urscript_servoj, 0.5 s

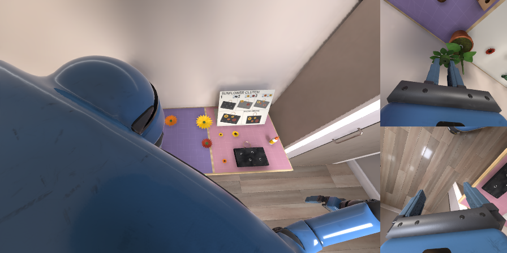R joints 26 18 94 0 -112 -26, 488 -416 236, 0 0 -100, 0 100 0, 94. L joints 71 22 90 -2 -87 5, 255 761 267, 10 41 -91, -97 23 0, 23. Torso joints 845. Base. Head 45 60. Camera 77 47 954, 35 35 -87, 71 -71 0
servoj([0.4560, 0.3115, 1.6407, 0.0005, -1.9527, -0.4559]) # right
rq_move(0) # right
servoj([1.2473, 0.3864, 1.5633, -0.0361, -1.5188, 0.0804]) # left
rq_move(193) # left
set_torso([0.845])
set_base([0.000, 0.000, 0.0000])
set_head([0.7866, 1.0460])

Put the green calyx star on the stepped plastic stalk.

servoj([0.4563, 0.3124, 1.6386, 0.0001, -1.9518, -0.4562]) # right
servoj([1.3791, 0.6111, 1.2461, -0.0215, -1.4264, 0.0388]) # left
rq_move(255) # left
set_base([0.000, 0.000, -0.0002])
